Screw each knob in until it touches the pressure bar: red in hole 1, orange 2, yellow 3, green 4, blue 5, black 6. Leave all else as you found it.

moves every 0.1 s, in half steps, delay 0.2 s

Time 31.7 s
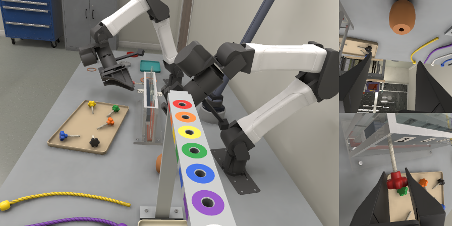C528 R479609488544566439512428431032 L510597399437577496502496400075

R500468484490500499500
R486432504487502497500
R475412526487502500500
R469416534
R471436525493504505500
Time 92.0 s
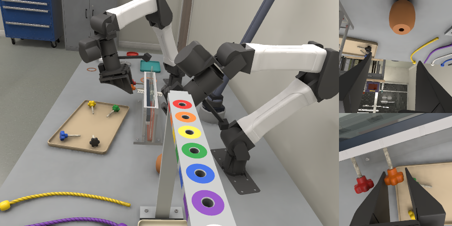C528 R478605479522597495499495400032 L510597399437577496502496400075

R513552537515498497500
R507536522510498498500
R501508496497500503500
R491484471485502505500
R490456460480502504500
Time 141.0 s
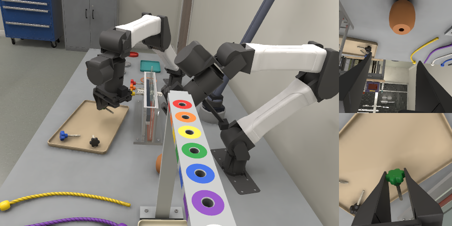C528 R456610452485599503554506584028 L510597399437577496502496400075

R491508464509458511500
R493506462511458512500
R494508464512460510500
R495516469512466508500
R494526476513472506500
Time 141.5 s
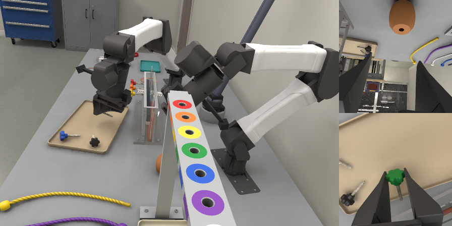C528 R455611445476597504524502597028 L510597399437577496502496400075

R495538488513482503500
R498546496512488502500
R503544500510494501500
R505540504508496499500
R505536507508496499500
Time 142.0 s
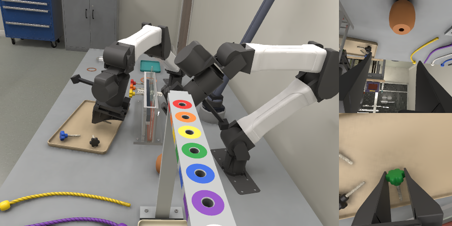C528 R454617441474596507508495600028 L510597399437577496502496400075

R505532507
R503524505
R502516501504498501514
hold
hold
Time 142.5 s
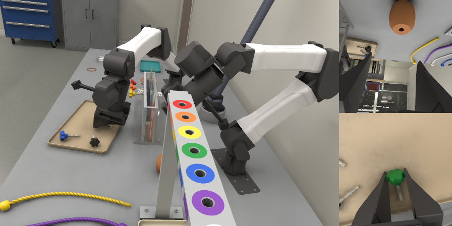C528 R454621442474596509507492599028 L510597399437577496502496400075

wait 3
R501506496500498500500
R501494496499498502500
R502472494495498503500
R498446496490500505500 L499498502
R495422503486502507500 L490490505503500497500
R489410517484506507500 L477478509505502494494
R476408540481514507500 L454458516508504488500
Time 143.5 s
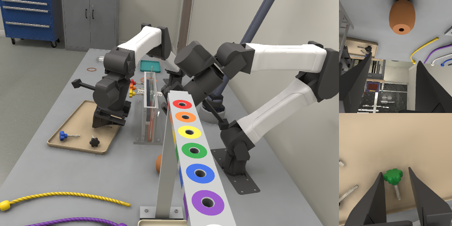C528 R454618443473596510508492599042 L510597400437577496502496400075

R461416567479522506500 L434448525511504483494
R454424587479528506500 L416448536513504479500
R459434597479530503500 L410462544512506476496
R468440599479530503500 L408476550512506476500
R476446603478530505500 L406488554511504475496
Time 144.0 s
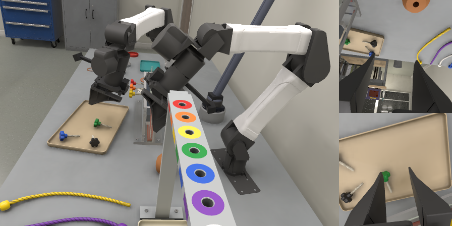C528 R448601453469595501519505598042 L498589404445583502500502400065

R484452608478530505500 L408504558511504475500
R491458613478530505500 L408514561509504474497
R498468616476530506500 L414526564508504475500
R504476616476530506500 L419536567505504475496
R512488615476530506500 L429548574505504475500
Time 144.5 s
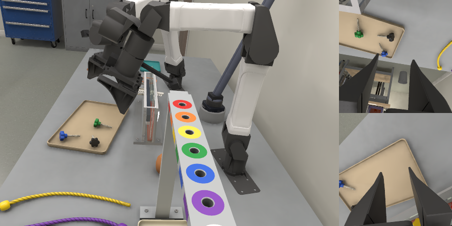C528 R442589478465594495541520589042 L476587415461592510497510401054

R517496612478530507500 L438558579504502474497
R527506610478530507500 L450566581502502476500
R533512607478530507500 L458574580502502476497
R537520605478530507500 L465580578501502477500
R536528596479528509500 L470582572500502479500
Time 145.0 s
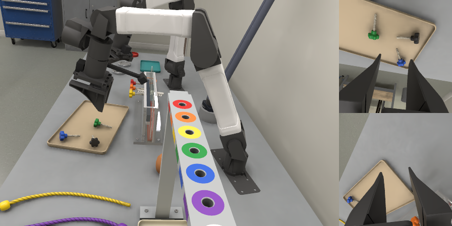C528 R445586505457590490559536573042 L459597431478597514497513401047

R530530573484522507500 L483570557500502482500
R522526548488516505500 L495552540499500486500
R512516523 L501530524
R505508510493504502500
hold
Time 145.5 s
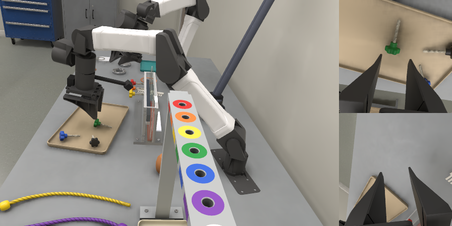C528 R452591525450586489568547556042 L453612444491599514497513401044

hold
L500516506501500498500
L498526506501502498500
L496540507501502498500
L496546507501504498500
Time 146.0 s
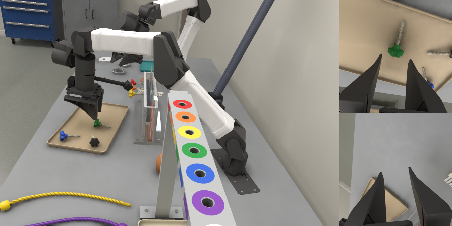C528 R453592527449585488569549553042 L452613446491599513497513401044

L500550506
L505548504
L507540504501504496500
L506528505
hold
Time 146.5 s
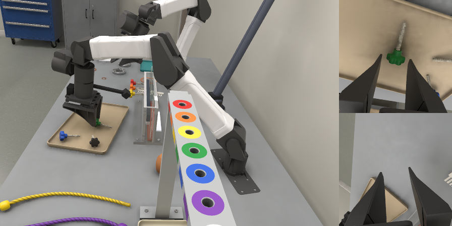C528 R453592527449585488569549553042 L451620447491599514496514401044

hold
hold
L505512504500504497460
L506512505500504497460
L505510504500502497460
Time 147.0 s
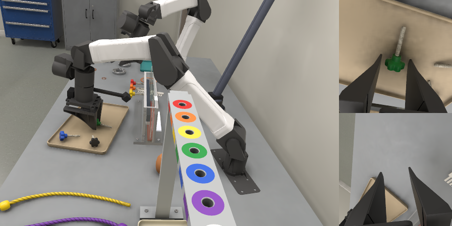C528 R453592527449585488569549553042 L451623447491599514495514401044

L505512504500502497490
L505512504501502496490
L505512504501502496490
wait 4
L505502504501502498500
L506490502
L507470501
L512448505501500498500
L521432518507498498500
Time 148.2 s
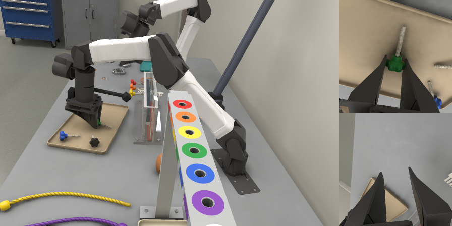C528 R453592527449585488569549553042 L452623447492599514495514401029

L538428530514496493500
L556422542519494487500
L568420550520492483500
L572426548520492480500
L567438541518492482500
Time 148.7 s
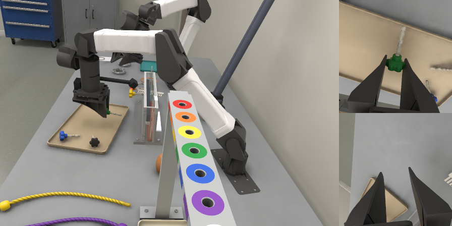C528 R453592527449585488569549553042 L460611451501598521500521402029

L558458531513494488500
L547476522508496494500
L535486514
L522490511
L512490508
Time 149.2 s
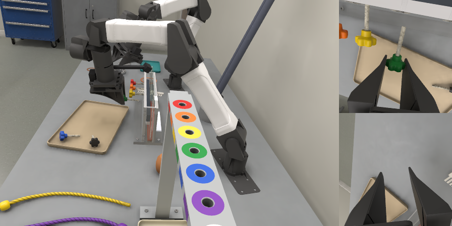C528 R453592527449585488569549553042 L473603458510595530507530405029

hold
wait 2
L508488506503500500500
L512488508
L513488506503498497500
L513490506
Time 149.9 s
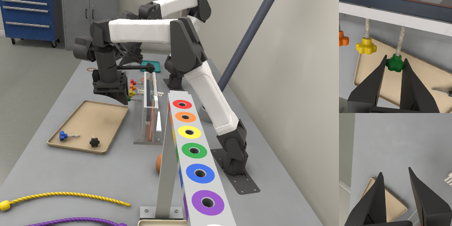C528 R453592527449585488569549553042 L475603459511595530507530405029

L515490505503498497500
L515490505
L513490506
hold
L512490505503502497500
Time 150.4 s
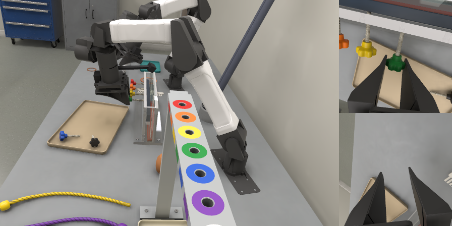C528 R453592527449585488569549553042 L476603459512595530509529405029

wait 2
L513486506515502497500
L516486506525502498500
L522484508534502497500
L525484505535502496500
L525484505538502496500
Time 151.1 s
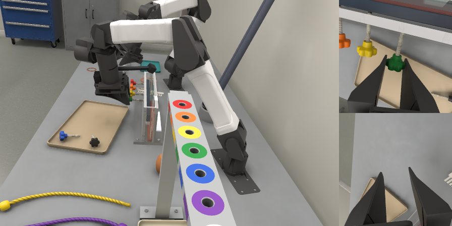C528 R453592527449585488569549553042 L476603458511593536508535407029

L523484504537502497500
L523486504535502496500
L519486503533502499500
L497488500523502507500
L477490496513500516500
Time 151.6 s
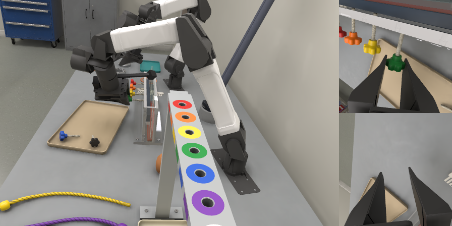C528 R453592527449585488569549553042 L476602459509580559507559419029

L474490496506500518500
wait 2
L488492498502500510512
L497496497500500503500
L498496499498498496500
L498496499495494490500
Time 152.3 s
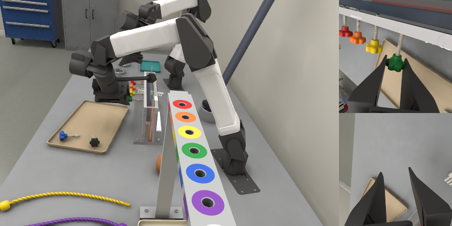C528 R453592527449585488569549553042 L476602459507576565507565424038

L497498500493488484500
L497506500488486477500
L500510500486484470500
L500510500483482467500
L502506501483482467500
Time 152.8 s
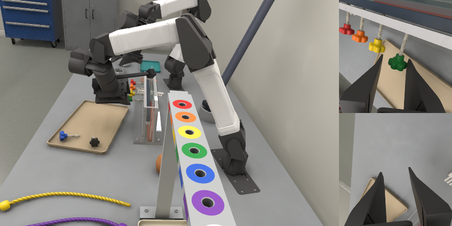C528 R453592527449585488569549553042 L476601459511577563516561423041

L502504501483484470500
L500504503485488477500
L500506503489492482500
L500506503492494488500
hold
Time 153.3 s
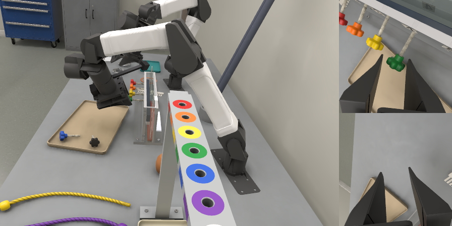C528 R453592527449585488569549553042 L477601459521580556539546420041

hold
hold
L491500516507500498491
L486498532514498502500
L484520550517498501500
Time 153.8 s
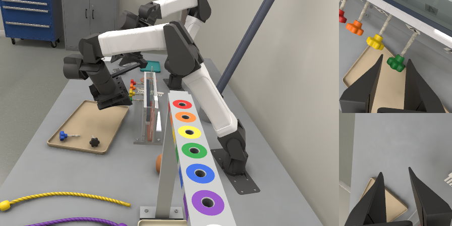C528 R453592527449585488569549553042 L477601459523580555543542420041

L485546564
L489556562512500505500
L495546546507500504500
L515522505498502499500
L533502470490504494500
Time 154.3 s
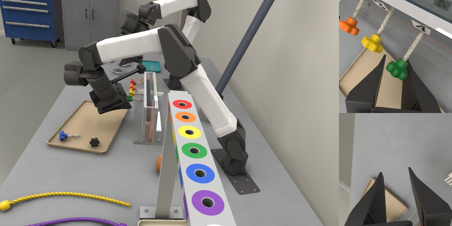C528 R453592527449585488569549553042 L476608463524580555544542421032

L537472450485504493500
L534440442485502493500
L532430441488502490500
L522438456495502490500
L501458493507500495500
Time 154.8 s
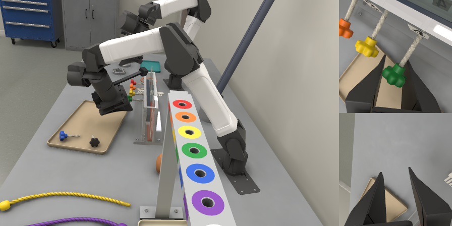C528 R453592527449585488569549553042 L478609461523582553543540419032

L480480533517498501500
L476518550517498504500
L476546559
L480556557515500507500
L488550545509502508500
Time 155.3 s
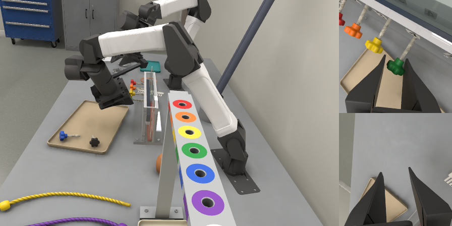C528 R453592527449585488569549553042 L478603461525580555544541420032

L505528507500504503500
L522506474490504497500
L526474451485504495500
L524444444487502494500
L523434446490502494500
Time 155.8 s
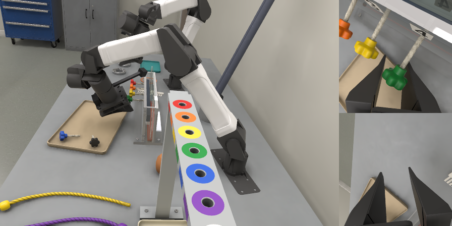C528 R453592527449585488569549553042 L478610462525581553544540419032

L515440458494500495500
L495460493508498499500
L476482532519498506500
L474516549519498508500
L476544559
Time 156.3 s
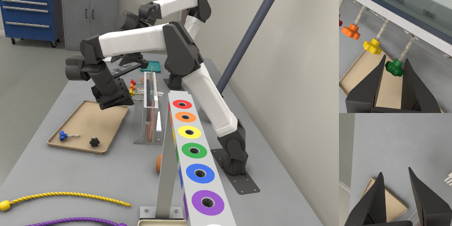C528 R453592527449585488569549553042 L478602459525581553544539419032

L482554555515500507500
L489548543510502506500
L509528508499502502500
L528504474490502497500
L532472451487502494500
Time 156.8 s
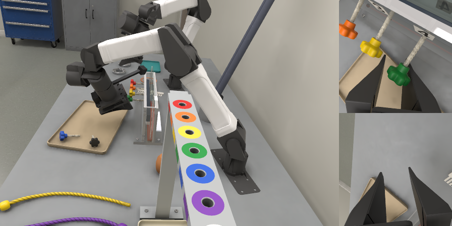C528 R453592527449585488569549553042 L477609464524580555543542420032

L529442441487504494500
L528434442
L519444456494502492500
L498464490505498497500
L478484532519498503500
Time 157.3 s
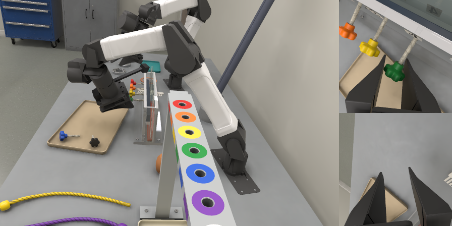C528 R453592527449585488569549553042 L478605460524582553542540419032

L476518550517498504500
L478546560516498506500
L482556555512500508500
L489550543508502506500
L506528508499504502500
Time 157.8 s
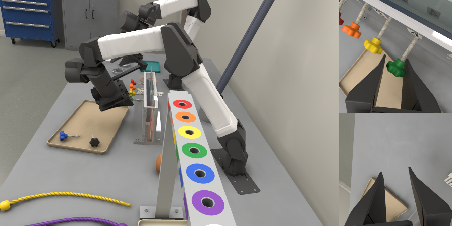C528 R453592527449585488569549553042 L478605462525579556545541421032

L523504473490502497500
L527474450485502495500
L527444441485502495500
L524434441488502492500
L516442456495500493500
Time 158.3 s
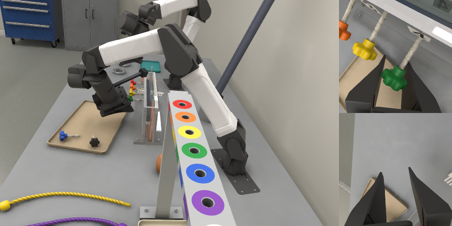C528 R453592527449585488569549553042 L478610462525581553543540419032

L496460489507498498500
L474480528517498504500
L474514546518498507500
L478544557
L485556555512500508500
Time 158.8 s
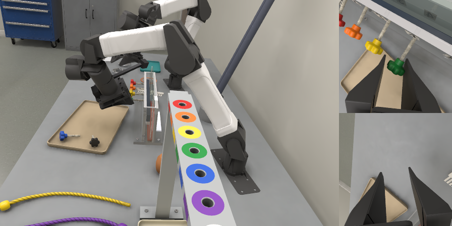C528 R453592527449585488569549553042 L478602460525580555544541420032

L491550545508502506500
L509528508499504502500
L525504471490504497500
L529474451485504495500
L527446441485504495500
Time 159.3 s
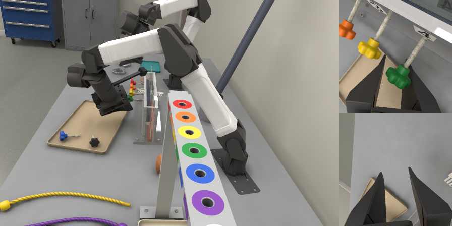C528 R453592527449585488569549553042 L478610463525580555544541420032

L524436441488502492500
L519442450492500494500
L519460456
hold
L517484465
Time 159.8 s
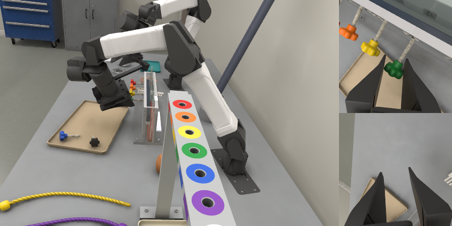C528 R453592527449585488569549553042 L479603459525581553543540419032

hold
hold
hold
L493492505506500500500
L475498539517500504500
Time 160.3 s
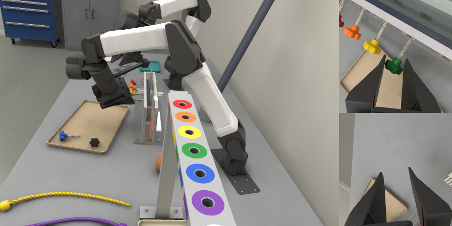C528 R453592527449585488569549553042 L479601458524581554544540420032

L472526558516500506500
L474552565
L478560560512500510500
L485552545509502511500
L505526510500502506500
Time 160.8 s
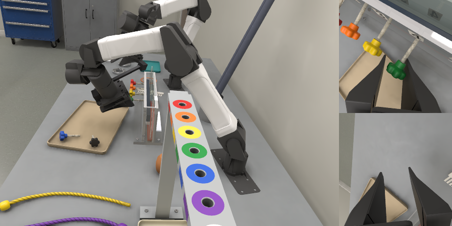C528 R453592527449585488569549553042 L478606462526579555545540420032

L523502473490502499500
L527472450487502497500
L522440443487502497500
L521432442490502494500
L515440452494500495500
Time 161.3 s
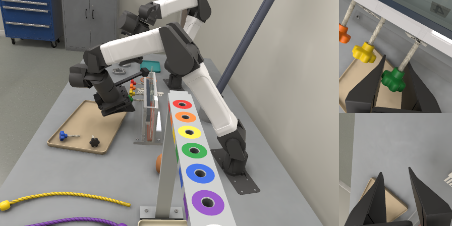C528 R453592527449585488569549553042 L479610462525581553543539419032

L495462490507498501500
L474482525518496507500
L472514542518498507500
L473540553
L474552549511498509500
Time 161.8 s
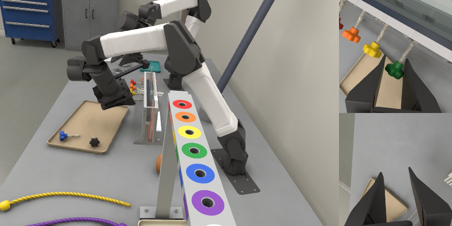C528 R453592527449585488569549553042 L479603461526579555544541420032

L484548534505500510500
L503530505498502506500
L522510471487504500500
L526478451484504497500
L522448443484504497500
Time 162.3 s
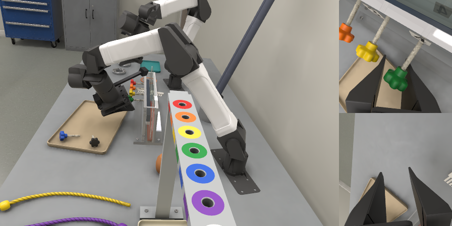C528 R453592527449585488569549553042 L479610463526580554544540420032

L520440443488502495500
L513444454494500495500
L491462489506498500500
L472482526516496506500
L471516546516498506500
